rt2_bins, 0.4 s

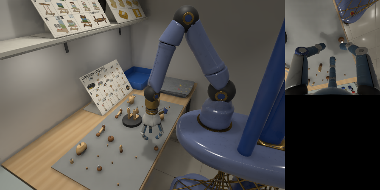R 343 113 891, 1 0 -100, -49 87 0, 44, tips 0 -30 147, 26 15 146, -26 15 146. Base. Camera 111 728 1514, 36 -79 -50, -92 -40 -3

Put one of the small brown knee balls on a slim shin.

0 109 145 108 128 128 128 176 128 128 128 128 128 128 128 128 128 128 128 128
